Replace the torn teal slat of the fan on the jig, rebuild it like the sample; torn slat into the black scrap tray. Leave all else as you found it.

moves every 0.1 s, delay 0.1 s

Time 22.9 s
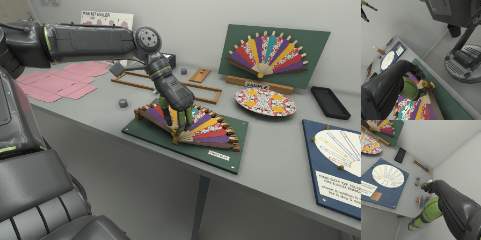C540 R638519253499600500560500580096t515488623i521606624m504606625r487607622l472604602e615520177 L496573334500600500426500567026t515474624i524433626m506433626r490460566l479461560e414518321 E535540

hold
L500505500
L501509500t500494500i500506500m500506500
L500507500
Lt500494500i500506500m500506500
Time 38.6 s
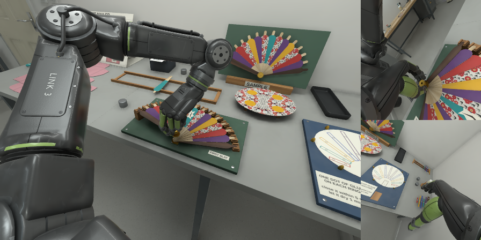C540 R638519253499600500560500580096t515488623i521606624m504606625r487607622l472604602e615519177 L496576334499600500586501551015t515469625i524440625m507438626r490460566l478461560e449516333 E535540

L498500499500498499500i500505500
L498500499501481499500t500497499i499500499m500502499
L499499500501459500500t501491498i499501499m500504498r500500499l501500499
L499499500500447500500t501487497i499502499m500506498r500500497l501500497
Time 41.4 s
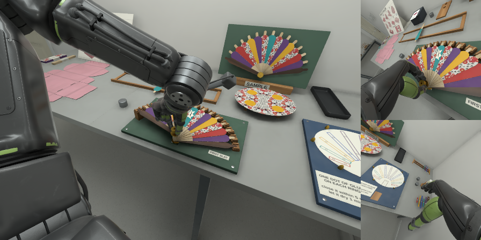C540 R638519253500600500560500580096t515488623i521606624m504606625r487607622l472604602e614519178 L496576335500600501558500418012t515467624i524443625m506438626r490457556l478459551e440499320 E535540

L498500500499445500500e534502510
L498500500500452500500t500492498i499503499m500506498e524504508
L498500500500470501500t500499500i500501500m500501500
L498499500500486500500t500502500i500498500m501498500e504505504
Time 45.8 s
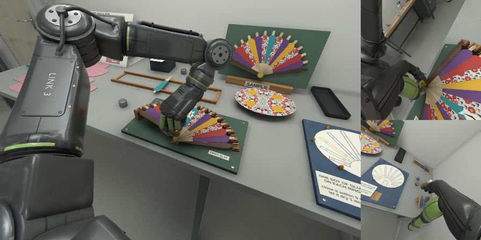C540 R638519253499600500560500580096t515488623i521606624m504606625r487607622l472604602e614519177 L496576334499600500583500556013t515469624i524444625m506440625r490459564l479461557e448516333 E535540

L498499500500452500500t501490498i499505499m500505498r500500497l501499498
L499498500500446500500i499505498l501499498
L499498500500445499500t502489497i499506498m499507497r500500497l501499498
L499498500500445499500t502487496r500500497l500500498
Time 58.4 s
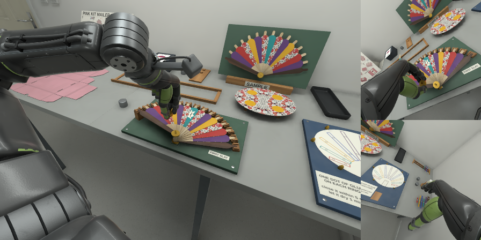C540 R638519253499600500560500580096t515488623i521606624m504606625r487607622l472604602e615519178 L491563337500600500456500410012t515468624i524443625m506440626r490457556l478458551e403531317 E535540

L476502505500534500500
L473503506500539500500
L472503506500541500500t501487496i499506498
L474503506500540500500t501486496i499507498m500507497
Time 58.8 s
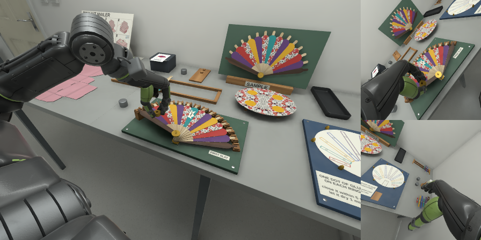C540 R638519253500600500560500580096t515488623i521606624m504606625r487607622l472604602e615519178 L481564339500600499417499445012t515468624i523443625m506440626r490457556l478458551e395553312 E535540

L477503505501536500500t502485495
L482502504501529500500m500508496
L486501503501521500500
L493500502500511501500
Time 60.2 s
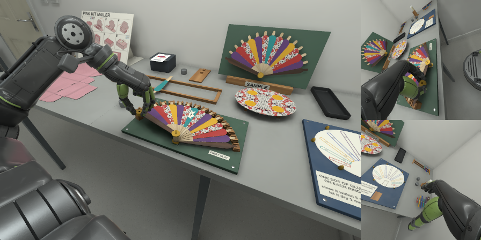C540 R638519253500600500560500580096t515488623i521606624m504606625r487607622l472604602e615520177 L471565342500600500400500496012t515468624i524443626m507440625r490457556l478458551e395559311 E535540

L500500499500501500500
Le504509504
Le508512507
Le508513507
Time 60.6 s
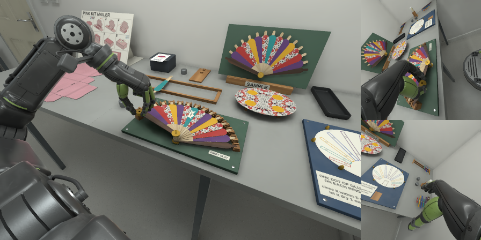C540 R638519253500600500560500580096t515488623i521606624m504606625r487607622l472604602e615519178 L471565341500600500400500497012t515468624i524443626m507440625r490457556l478458551e397563314 E535540

Le509513507
L500500500e511515508
L502499500500499500500e514517510
L510500502500494500500e508506507
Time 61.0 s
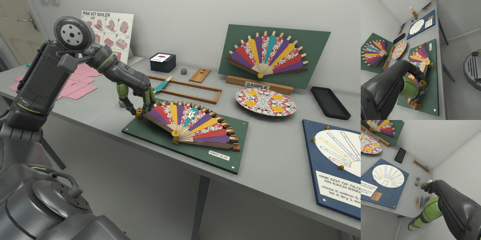C540 R638519253500600500560500580096t515488623i521606624m504606625r487607622l472604602e615520177 L471565341500600500400500496012t515468624i524443626m507440625r490457556l478458551e402570317 E535540

L519501503500488500500e500491503
L527501504500484501500e498482504
L531502505500481500500e504484508
L534502506500479499500e514495515
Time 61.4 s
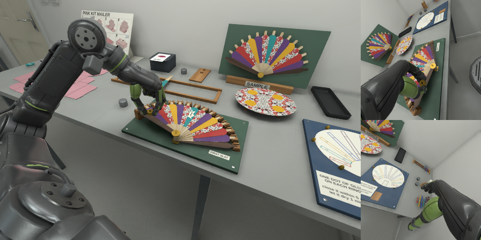C540 R638519253500600500560500580096t515488623i521606624m504606625r487607622l472604602e615519178 L480566343499600499403499478012t515468624i524443626m507440625r490457556l478458551e402566319 E535540

L540503507500476500500e532507527
L545503508501473500500
L549503509501471500500
L550504508500469500500e556497529
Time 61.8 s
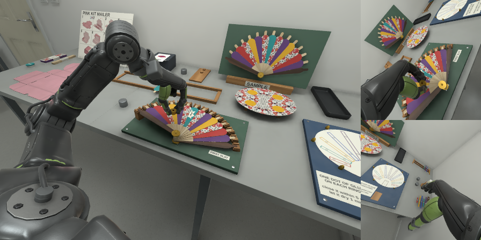C540 R638519253500600500560500580096t515488623i521606624m504606625r487607622l472604602e615519177 L500568346499600499421499439012t515468624i524443626m507440625r490457556l478458551e422567332 E535540

L550503508501469500500e557491525
L550503508501469499500e562492520
L550504508501468499500e564487514
L549504509500468500500e559478509
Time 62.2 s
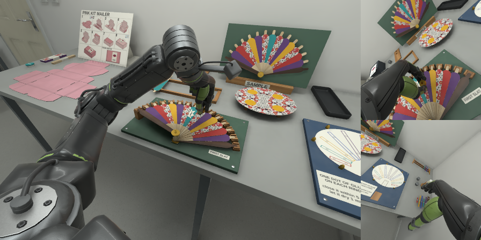C540 R638519253500600500560500580096t515488623i521606624m504606625r487607622l472604602e615519177 L522570350500600500458500409012t515468624i524443626m507440625r490457556l478458551e449562341 E535540

L549504508500469500500e557468504
Re500501500 L549505508500469500500e555462499
L549504509501469500500e557461492
L547507508501470500500e557470486
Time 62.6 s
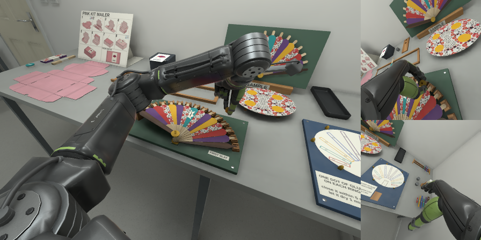C540 R638519253499600500560501580096t515488623i521606624m504606625r487607622l472604602e614520177 L544572354499600500504500400012t515468624i524443626m507440625r490457556l478458551e474547340 E535540

L538516506500475499500e550480484
L527525505500482499500i498508497e533493487
L512527503500490499500e517499493
L503523501e503498498
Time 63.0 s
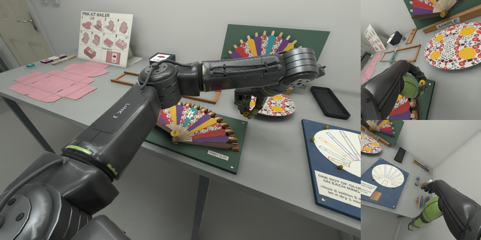C540 R638520253499600500560501580096t515488623i521606624m504606625r487607622l472604602e614520177 L557580356499600500531501405012t515468624i524443626m507440625r490457556l478458551e488543335 E535540

L498517500e500498500
L498511499t501489497i499506498m499506498e500498500
L499506499t500496499i499502499m500502499e500501500
Lt500501500i500499500m500499500
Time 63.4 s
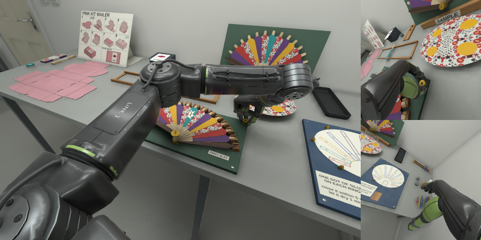C540 R638519253499600500560500580096t515488623i521606624m504606625r487607622l472604602e614519177 L557587356500600501532501405012t515468624i524443625m506440625r490457556l478458551e489541334 E535540

Lt500503500i500497500m501497500
Lt500504500i500495500m500495500
Lt500510500i501486500m500490500r500501504l500500502
Lt500508500i500488500l501502505
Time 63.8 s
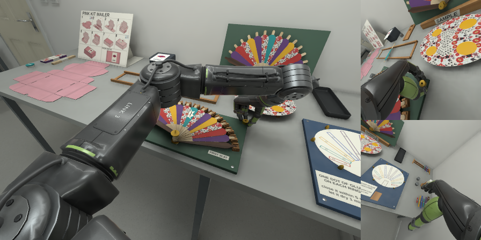C540 R638519253499600500560500580096t515488623i521606624m504606625r487607622l472604602e614519177 L557587356500600500532500405023t515473624i524437626m507434625r490457557l478458551e489541334 E535540

Lt500504500i500493500m500495500r500502507l501503505
Lt500499500i499499500l501502505
Lr500499503l500500503
Lt500499500r500500502l500500502
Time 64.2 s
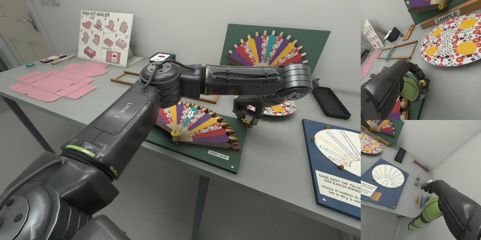C540 R638519253499600500560500580096t515488623i521606624m504606625r487607622l472604602e614519177 L557587356500600500532500405033t515477624i524430626m507429626r490459564l478460558e489541334 E535540

Lr500500502l500500502
hold
hold
Lr500501501
hold
L498499500
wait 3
L498489500e502489498
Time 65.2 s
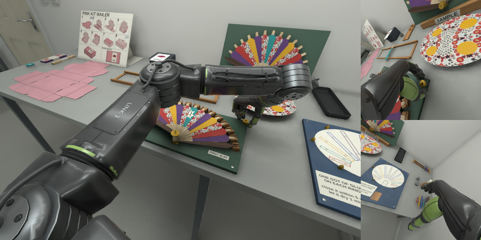C540 R638519253499600500560500580096t515488623i521606624m504606625r487607622l472604602e614519177 L557587356500600500532500405032t515477624i524430626m507429626r490460566l478461559e488541334 E535540

L498480500e502479496
L499476499e501476495
L499479499e501479495
L499486500e501487496
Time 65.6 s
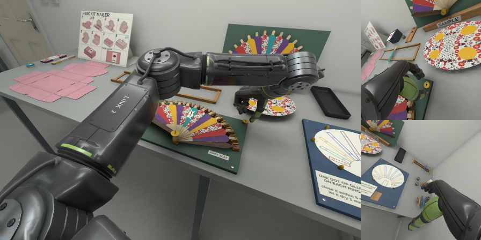C540 R638519253499600500560500580096t515488623i521606624m504606625r487607622l472604602e614520177 L557579356500600500532500405032t515477624i524430626m507429626r490460566l478461560e488532333 E535540

hold
hold
hold
hold
Lt500504501i500495501m499504498
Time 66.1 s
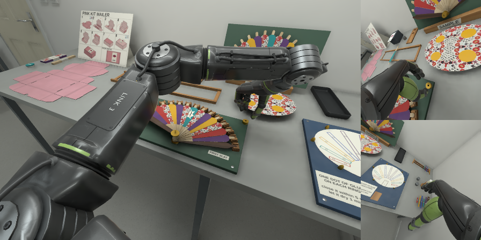C540 R638519253499600500560501580096t515488623i521606624m504606625r487607622l472604602e614519177 L557577356500600500532500405032t515477624i524430626m507429626r490460566l478461560e488531332 E535540

Lt500514502i498483502m498517486
Lt500526500i496472500m499526468
Lt500530498i493472497m500523459
Lt500523497i494481496m501510468
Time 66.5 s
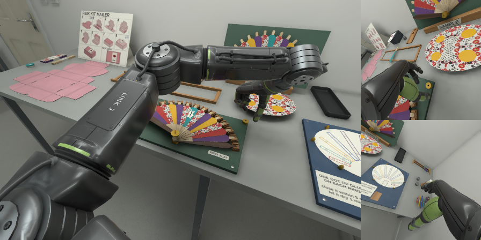C540 R638519253499600500560500580096t515488623i521606624m504606625r487607622l472604602e614519177 L557577356500600500532500405055t515500626i520404626m505455595r490460566l478461560e488531332 E535540

Li495491497m501502480
hold
Lm500500495
hold
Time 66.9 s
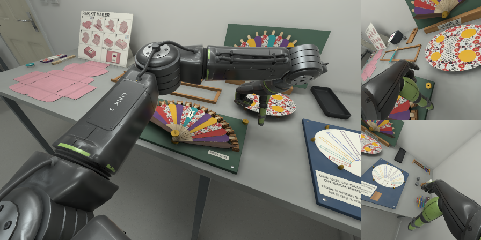C540 R638519253499600500560500580096t515488623i521606624m504606625r487607622l472604602e614519177 L557577356500600500532500405071t515512623i515395623m506456575r490460566l478461560e488531332 E535540

hold
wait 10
L494491498500502500500e495489499
L487484496500505500500t500495501i500510502e484483501
L473487491500513500500t500489501i500519497e464486508
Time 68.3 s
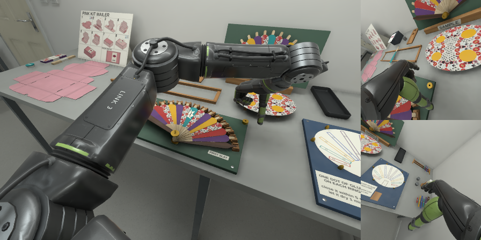C540 R638519253499600500560501580096t515488623i521606624m504606625r487607622l472604602e614519177 L554574355500600500529500404070t515511623i515396624m506456575r490460566l478461560e485527332 E535540

L459496486500520500500t500486501i500517496e446493513
L451501483499523500500t500488498i500514487e435500513
L449502482499524500500t500489492i501512485e434504508
L449503482500525500500t500488484i501511489
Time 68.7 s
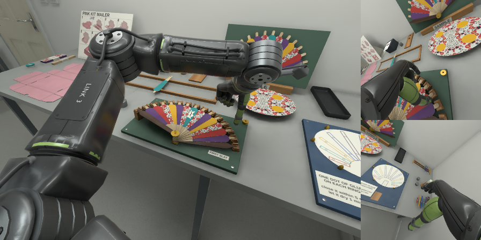C540 R638519253499600500560500580096t515488623i521606624m504606625r487607622l472604602e614519177 L535574349500600500496500400041t515494622i515420613m506456575r490460566l478461560e459526338 E535540

L450503482500525500500t501490485i501505495
L450503482499525500500t501489489i500502499
L450503482499525501500t499499500i500503499l501500500
L450503482499524501500t499498502i501506498m500500498r500500498l501500499
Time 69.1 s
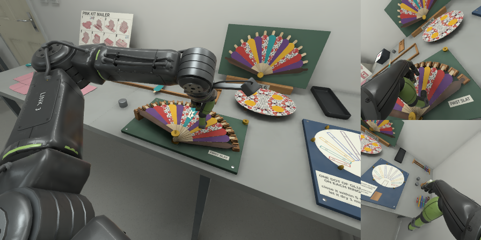C540 R638519253499600500560501580096t515488623i521606624m504606625r487607622l472604602e615519177 L514576341500600501459500409026t516482608i516426608m506456575r490460566l478461560e428534335 E535540

L453503483499523500500t500497499i500501500m501500500r500499500l501500500
L462502487500519500500t501495496i500501500m500500499r500500499
L473501491500514500500t501500497i500498501m500500501r500500501
L485500495500508500500t501500499
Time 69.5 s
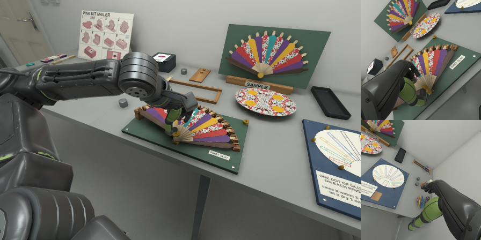C540 R638519253499600500560500580096t515488623i521606624m504606625r487607622l472604602e615519178 L497577335500600500434501424022t516479606i517428607m506456574r490460566l479461559e406543323 E535540

L494500498499503501500t500499499i500503499m500500499r500500499
L499500500499501501500t501498500i499500500m500500501r500500501
L500499501t500498499i500502499m500500499r500500499
Lt500500501i500498501m500500501r500500501
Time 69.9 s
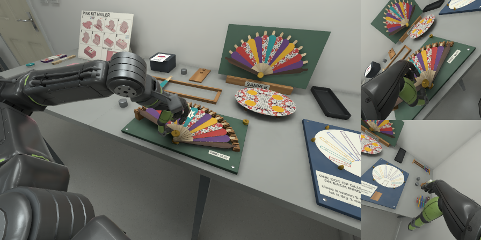C540 R638519253499600500560500580096t515488623i521606624m504606625r487607622l472604602e615519178 L496577335500600500432500427021t517478606i517429607m506456574r490460566l479461559e404544322 E535540

hold
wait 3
L501500500
hold
hold
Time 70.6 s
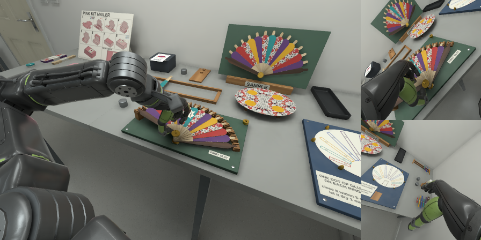C540 R638519253500600500560500580096t515488623i521606624m504606625r487607622l472604602e615519178 L496577335500600500432500426022t516479607i517428608m506456574r490460566l479461560e404544322 E535540

hold
L500508501
L500515501500499500500
L500515501
L500510500
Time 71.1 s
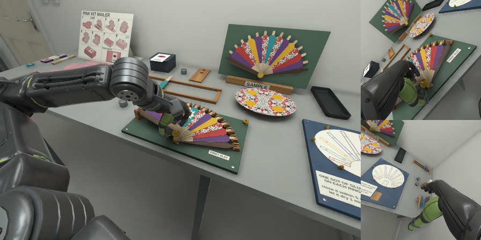C540 R638519253500600500560500580096t515488623i521606624m504606625r487607622l472604602e615519178 L496581335500600500433499426022t516479607i517428608m506456574r490460566l479461560e404546322 E535540

L500505500
hold
L500500500
Lt501495500i500505500
hold
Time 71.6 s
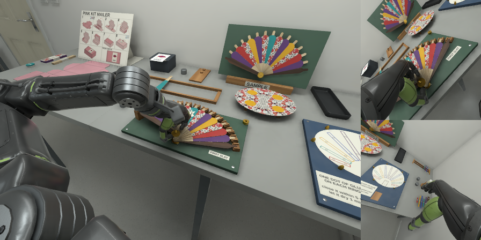C540 R638519253500600500560500580096t515488623i521606624m504606625r487607622l472604602e615519178 L496584336500600500433500426022t516479607i517428608m506456574r490460566l479461560e404546322 E535540

Li501505500
Li501505500
Lt500499500i501505500
Lt500498500i500505500
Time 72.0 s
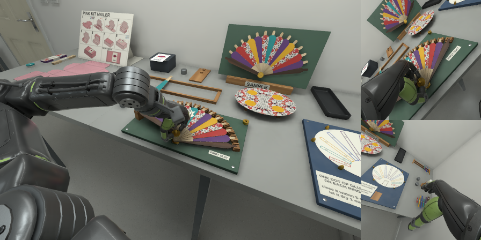C540 R638519253500600500560500580096t515488623i521606624m504606625r487607622l472604602e615519178 L496584335500600500433500426013t517474607i518434608m506456574r490460566l479461560e404546322 E535540

Lt500497500i500505500
Lt500500499i500501499
Lt500499498i500503498m500500499r500500499l500500499
Lt500497498i501504498m500500497r500500497l500500497
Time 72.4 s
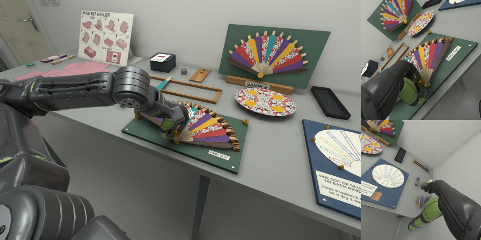C540 R638519253500600500560500580096t515488623i521606624m504606625r487607622l472604602e615519178 L496584335500600500433500426012t517473607i518437608m506456574r490460566l479461560e404546322 E535540

hold
Lt500496499m500500497r500500497
Lm500500497r500500497l500500498
Lt500498499m500500497l500500498
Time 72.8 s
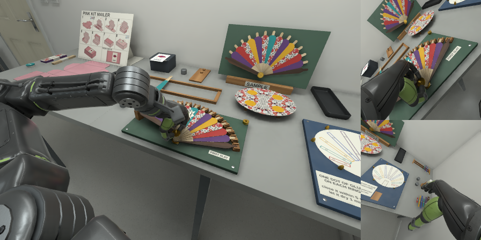C540 R638519253500600500560500580096t515488623i521606624m504606625r487607622l472604602e615519178 L496583335500600500433500426009t517471606i518437608m506456571r490460563l479461557e404546322 E535540

Lm500500497r500500497l501499498
L499500500m500500497r500500497l501499498
L500497500
L500495500i500504498m500500497r500499498l500499498
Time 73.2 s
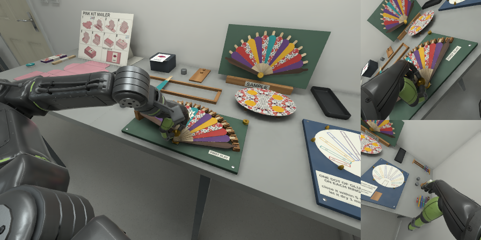C540 R638519253500600500560500580096t515488623i521606624m504606625r487607622l472604602e615519178 L496583335500600500433500426009t517471607i518437608m506456567r490460560l479460554e404546322 E535540

L500492500
L500490500
L500490500t500498498m500499499r499499499
L499491500
